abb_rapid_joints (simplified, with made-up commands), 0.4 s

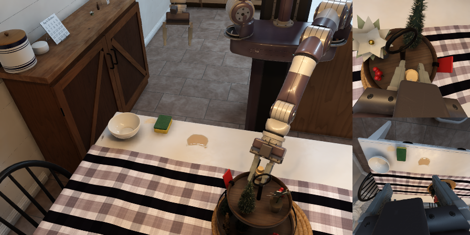R joints 70 4 2 136 36 38 64, 230 -424 1133, 37 3 -93, -28 96 -8, 94. L joints -18 72 14 40 -1 10 0, 732 -33 953, 66 -22 -72, -32 -95 -1, 29. Torso joints 797. Camera 1345 -63 1729, -71 -25 -65, -28 96 -7
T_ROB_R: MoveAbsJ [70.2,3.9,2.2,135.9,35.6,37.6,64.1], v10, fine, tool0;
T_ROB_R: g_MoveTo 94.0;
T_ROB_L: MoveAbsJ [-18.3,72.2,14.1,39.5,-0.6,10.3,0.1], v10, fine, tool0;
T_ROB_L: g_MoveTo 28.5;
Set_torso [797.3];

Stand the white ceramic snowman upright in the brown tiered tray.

T_ROB_R: MoveAbsJ [70.2,3.8,2.2,136.0,35.6,37.6,64.1], v10, fine, tool0;
T_ROB_L: MoveAbsJ [-18.3,72.3,14.2,39.5,-0.7,10.3,0.2], v10, fine, tool0;
T_ROB_L: g_MoveTo 63.6;
